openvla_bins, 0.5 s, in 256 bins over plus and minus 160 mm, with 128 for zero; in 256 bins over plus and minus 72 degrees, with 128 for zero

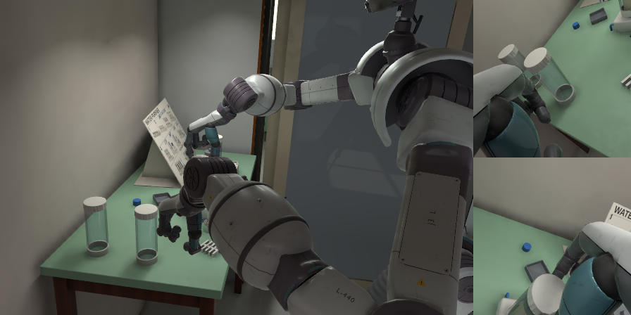R -117 0 1312, -7 95 31, -90 -19 39, 32, tips 21 22 153, 21 94 154, 9 55 79. L -136 211 940, -6 94 34, 74 27 -62, 18, tips 24 -31 133, 25 -86 136, 9 -54 93. Base. Camera 663, 6 -94 -34

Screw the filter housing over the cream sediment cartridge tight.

128 128 128 128 137 132 37 128 126 128 128 130 129 128 129 128 128 128 128 128 128 128 39 128 128 128 128 128 128 128 128 128 128 128 128
